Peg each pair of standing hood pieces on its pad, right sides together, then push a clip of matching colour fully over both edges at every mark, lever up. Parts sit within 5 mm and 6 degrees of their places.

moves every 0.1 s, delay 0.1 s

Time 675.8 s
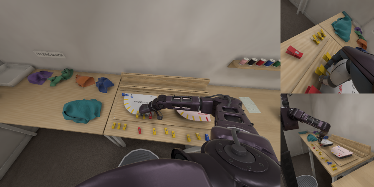C553 R507653316499600499400499509014t512519604i513555606m505537556r492535550l482534545e587585294 E488553

R510480482503500499500t500497500i499508500m500500504r500498503l500498502
R520481470507499499500i500502500m500500504r500498503l501499502
R532488456511498499500m500500503r500500502l500500501
R537498450513496499500r500500502l500500501
R533517455514496499500i500499500l500500502
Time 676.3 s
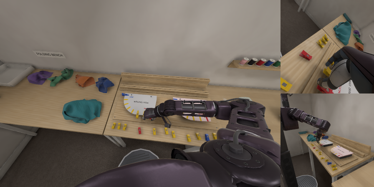C553 R518647302500599511400500507021t512516604i512563605m505536562r492533554l482532548e601579283 E488553

R524533466513496499500
R514536479509497499500r500501501
R507529488506498499500
R502515496
R500506498
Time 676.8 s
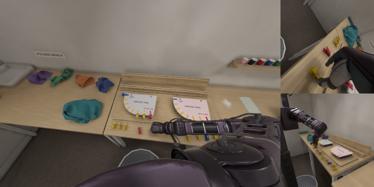C553 R525660292500597525400500503021t512516604i512562605m505536562r492534555l482532550e604583272 E488553

hold
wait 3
R499500501
R499500502
hold
hold
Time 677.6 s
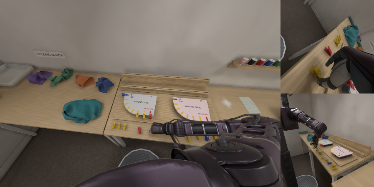C553 R525660292501597526400500503021t512516604i512562605m505536562r492534555l482532550e604583272 E488553

hold
R499507499500501500500t500505500i500495500
R498515499
R498518499501501499500t500505500i500495500
R499515500t500504500i500495500
R500509500t500504500i500495500
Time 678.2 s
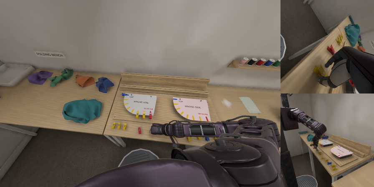C553 R525665292501597526400500504013t513521604i512557605m505536562r492534555l482532550e602587271 E488553

R500505500t500504500i500495500
Rt500504500i501495500
Rt500504500i501494500
Rt500501500i501497500
R500500500t500505499i501494498
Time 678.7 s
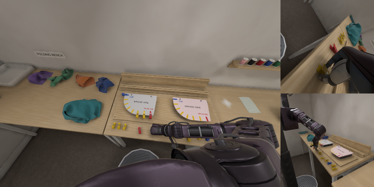C553 R525666292501596526400500504007t513525605i513552606m505536562r492534555l482532550e602587271 E488553

R499492500t501509497i502490496m500500498r500500498l500501498
R494482502499502500500t501512496i502488495m500500497l501500498
R476477509497507501500t501509497i501493497r500500497l501500498
R456478515496514501500t501505498i500496499m500500497l501500498
R439484515494520502500r500500498e462541518
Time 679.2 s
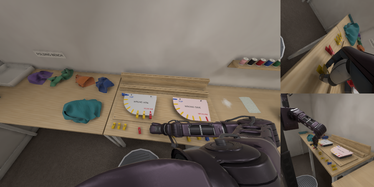C553 R520660294502597524400500510005t513526604i513551605m505537559r492534553l483533547e599590274 E488553

R431488513493524502500m500500497r500500498
R430490516492526503500t500505499l500501499
R433491522493526504500i501494498r499501499
R437492533493527505500t500507499i501493498r499501499
R442493541494526505500t501508498i501492498m500501499r500501498l500501499
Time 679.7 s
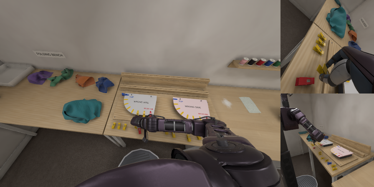C553 R489655302504599510412499548006t513526604i513551605m506537556r492534550l482534545e571611281 E488553

R449494546494525505500t501510497i501491497m500501498l500500498
R457495546495522504500t501510497i502490497r500501498l500500498
R476498537497516503500t501511497i502488496m500500498l500501499
R493500528499509502500r499501499l500501499
R503501516500504501500r500501499
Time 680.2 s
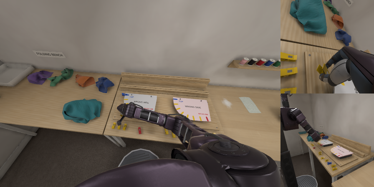C553 R469653321500600500435500576006t513526604i513551605m506538554r492536548l482535543e550615286 E488553

Rt501508498i501493498
Rt501505499i501496499
Rm500500502r500499501l500499501
Rr500499502l500499502
Rt500505499
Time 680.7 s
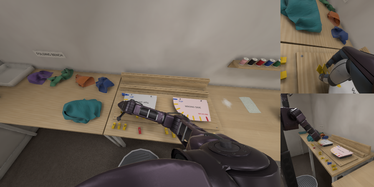C553 R470653324499600500436499577006t513526604i513552606m506537554r492536548l482534543e550615287 E488553

R500500499
R500500498
hold
hold
hold
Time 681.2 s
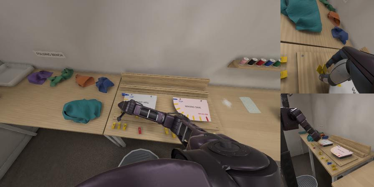C553 R470653324499600500436499577006t513526604i513552606m506537555r492535549l482534545e550615286 E488553

R504500504500501500500
R508500509e508495505
R509499510
R506499506
R503500502
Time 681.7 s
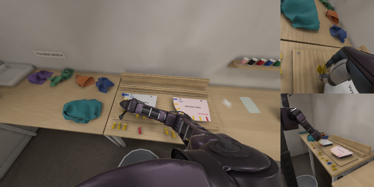C553 R473653327499600500437499577006t513526604i513552606m506537555r492535549l482534545e553613288 E488553

R500501500
R500504500
R500506500
R502505502
R504502503t500506498i500494498m500500501
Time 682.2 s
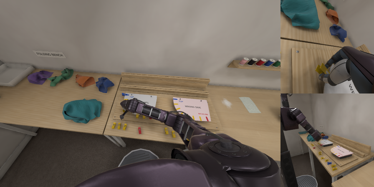C553 R474654328499600500437499577006t513526605i514552606m506537555r492535549l482534545e553614288 E488553

Rt501505499i500495499
R501500501
hold
Rt500505498i501495498
hold
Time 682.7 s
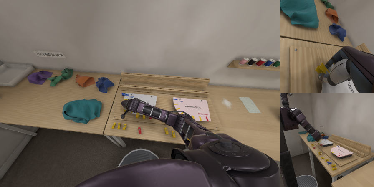C553 R475654328499600500437499577006t514526605i513551606m506537556r492535549l482534545e554613288 E488553

R499500499500498500500
R499500499500494500500
R500500499500493500500
hold
Rt498505499
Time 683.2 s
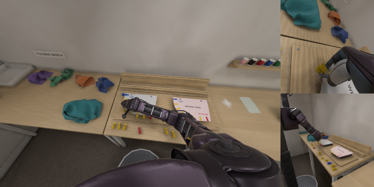C553 R475655328499600500432499573006t515526604i513552605m506538556r492535549l482534545e555612289 E488553

hold
hold
R499500499500496500500
R499500499500493500500
R499500499500493500500
hold
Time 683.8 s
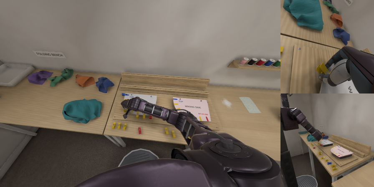C553 R475655328499600500427499568006t514526604i513552605m506538556r492535549l482534545e556611290 E488553

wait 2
R499499500t499502500i500497500
Rt500501500i500499500
R499498500t500498500i500502500
R499497499t500496500i500504500
R498490498t499492500i500509500m500500501r500500501l500500501
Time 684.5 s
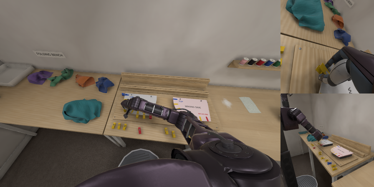C553 R475654328499600500426499568010t514524604i513554605m506538556r492535549l482534545e556611290 E488553

R495485494501498500500m500499503
R490487482504489498500m500499503r500500502l500500501
R486496469506479496500m500500504l500500501
R484508461509470494500m500500504r500500502l501498503
R483517459511465494500
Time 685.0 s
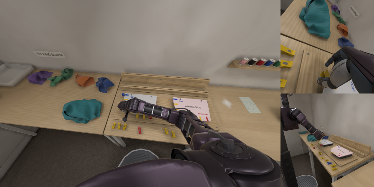C553 R470651318502600508413498548020t513517605i513562605m506537561r492535552l482533547e556610291 E488553

R484522459512464495500r500500502l501499503
R485522461512466496500
R487517466509474498500r500500502e495500502
R490510475505484499500
R494504486502493500500r500499501
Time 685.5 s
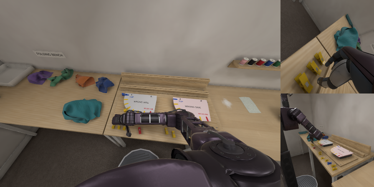C553 R464659302500597526400499502020t513517605i513562605m506537562r492535554l482532550e554611291 E488553

hold
R499501499500499500500
Rr500499501
hold
hold
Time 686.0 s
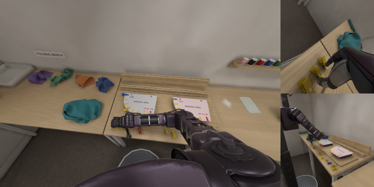C553 R464660301499597526400499499020t513517605i513562605m506537562r492534556l482532550e553611291 E488553

R499506499500501499500t500505500i500495500
R499513499
R499517499t500505500i500495500
R499515499t500505500i500494500
R499510500i500494500
Rt499504500i500494500
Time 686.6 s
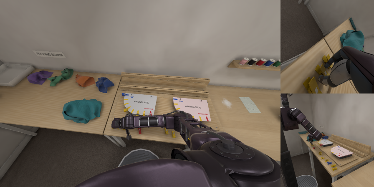C553 R464666301500597526400500500010t513523605i513554606m506537562r492533556l482532550e552613289 E488553

Rt500504500i501494500
R500501499t500502499i500497499
Rt501506498i501493497m500500499r500500499
R500500499t501511497i502489496m500500497r500500497l500500498
R499492500t501512497i502488496
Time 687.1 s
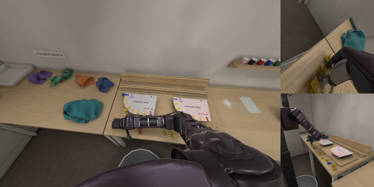C553 R464666301500597526400500500006t513525604i513551605m506537562r492533555l482532550e552613289 E488553

R499484503499502500500m500500497l501500498
R498479515497512501500t501508498i501492498m500500497r500500498l501500498
R497479526495522501500t501505499i501495499r500500498
R495483534494531502500m500500497r500500498l500500498
R493487537494535503500i501494498l500501499
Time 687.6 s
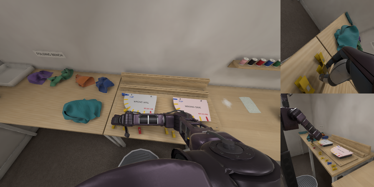C553 R463659307503598521402499519006t513525605i513551606m506537557r492533552l483533546e550612290 E488553

R493491538494537504500t500507498i501492497r500501498
R492491537494537504500t500509497m500500499l500501499
R492492536494537504500t501510497i501491497m500501498
R493492535495538505500t501511497i501490497r499501498l500500498e470501497
R497493534496536506500t501512497i502488496l500501499
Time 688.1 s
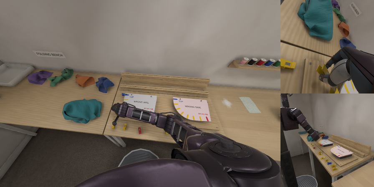C553 R460654325506600507430499572006t513526604i513551605m506538554r492534550l482534545e538615287 E488553

R503494532497534506500m500500499l500501499
R509498524497526505500r500501499l500501499
R511500514499517503500r500501499
R509501506500508501500t501510497i501490497
Rt501506498i501494498
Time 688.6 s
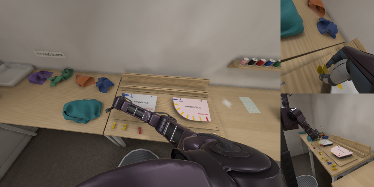C553 R463653336499600500468499595006t513526604i513551605m506538553r492536547l482535543e533616286 E488553

Rt501505499i501495499m500500501r500500501l500500501
Rm500499502
Rr500500502l500499502
R502500500
R508500502500499500500
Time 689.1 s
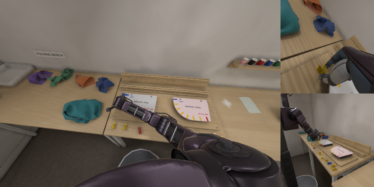C553 R463653337499600501468499595006t513525605i513551606m506537555r492536549l482534545e533616286 E488553

R511500504
R510499504
R506499502
R503500500
R500503499
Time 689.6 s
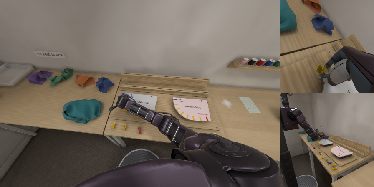C553 R467653338499600501467499595006t514525605i513551606m506537555r492536550l482534545e536616286 E488553

R500505499
R501506500
R504503501
R505501501
Rt499505498i501493498m499500501r500499500
